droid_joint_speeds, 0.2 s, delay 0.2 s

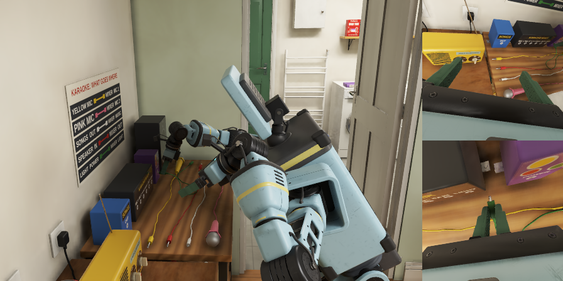R joints 108 55 -61 94 70 -89 33, 623 -361 87, 36 1 -93, 1 -100 -1, 12. L joints 106 77 -18 141 96 -85 -133, 401 274 310, 73 -34 -59, -36 -93 9, 110. Torso joints 306. Base. Camera 279 1220 725, 7 -95 -29, -100 -7 -1

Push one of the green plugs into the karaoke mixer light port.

[-0.04, -0.21, -0.04, -0.08, 0.01, -0.09, 0.13, 1.00, 0.03, -0.02, -0.01, 0.01, 0.00, -0.02, 0.02, 0.00, 0.000, 0.000, 0.000, 0.00]
